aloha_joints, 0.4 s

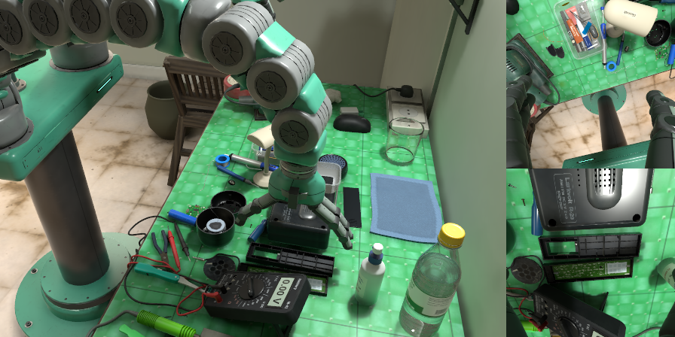R joints 25 21 -8 8 7 28 -8, 771 -379 72, 0 0 -100, 100 -4 0, 126, tips 0 -97 130, 12 97 132, -12 97 132. L joints -28 13 2 11 -3 32 92, 628 -54 282, 0 0 -100, -39 -92 0, 126, tips 0 75 145, 12 -74 147, -12 -74 147. Camera 811 -950 657, -15 78 -61, 98 19 0
[-0.481, 0.225, 0.031, 0.195, -0.048, 0.562, 1.613, 1.00, 0.000, 0.075, 0.145, 0.012, -0.074, 0.147, -0.012, -0.074, 0.147, 0.436, 0.372, -0.147, 0.136, 0.125, 0.490, -0.148, 1.00, 0.000, -0.097, 0.130, 0.012, 0.097, 0.132, -0.012, 0.097, 0.132]

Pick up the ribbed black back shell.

[-0.481, 0.225, 0.031, 0.195, -0.048, 0.562, 1.613, 0.88, 0.000, 0.063, 0.146, 0.012, -0.062, 0.147, -0.012, -0.062, 0.147, 0.435, 0.376, -0.146, 0.152, 0.128, 0.462, -0.148, 1.00, 0.000, -0.097, 0.130, 0.012, 0.096, 0.132, -0.012, 0.096, 0.132]
